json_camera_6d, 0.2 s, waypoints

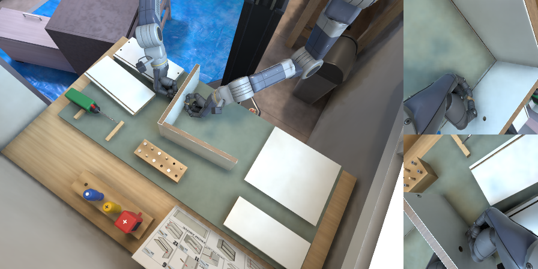R -90 -139 870, 72 58 37, -63 33 70, 0, tips 21 44 80, 17 48 125, 6 44 74, -10 40 66, -22 39 60. L -64 -122 876, -89 -33 33, 0 -70 -71, 1, tips 17 -35 105, 20 -56 108, 6 -45 63, -10 -43 57, -22 -42 51. Base. Camera 840, 7 -35 -93
{"right": {"position": [-0.090, -0.139, 0.870], "rotation": [-0.287, 0.741, -0.607, -0.626, 0.335, 0.704], "gripper": 0.000, "thumb": [0.021, 0.044, 0.080], "index": [0.017, 0.048, 0.125], "middle": [0.006, 0.044, 0.074], "ring": [-0.010, 0.040, 0.066], "little": [-0.022, 0.039, 0.060]}, "left": {"position": [-0.064, -0.122, 0.876], "rotation": [-0.463, 0.629, -0.624, 0.000, -0.704, -0.710], "gripper": 0.001, "thumb": [0.017, -0.035, 0.105], "index": [0.020, -0.056, 0.108], "middle": [0.006, -0.045, 0.063], "ring": [-0.010, -0.043, 0.057], "little": [-0.022, -0.042, 0.051]}, "base": [0.000, 0.000, 0.000]}

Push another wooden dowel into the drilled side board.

{"right": {"position": [-0.089, -0.139, 0.869], "rotation": [-0.286, 0.741, -0.608, -0.626, 0.336, 0.704], "gripper": 0.000, "thumb": [0.021, 0.044, 0.080], "index": [0.017, 0.046, 0.124], "middle": [0.006, 0.044, 0.074], "ring": [-0.011, 0.040, 0.067], "little": [-0.022, 0.039, 0.060]}, "left": {"position": [-0.063, -0.121, 0.876], "rotation": [-0.463, 0.630, -0.624, -0.002, -0.705, -0.709], "gripper": 0.006, "thumb": [0.017, -0.030, 0.106], "index": [0.020, -0.059, 0.108], "middle": [0.006, -0.045, 0.063], "ring": [-0.010, -0.043, 0.057], "little": [-0.022, -0.042, 0.051]}, "base": [0.000, 0.000, 0.000]}
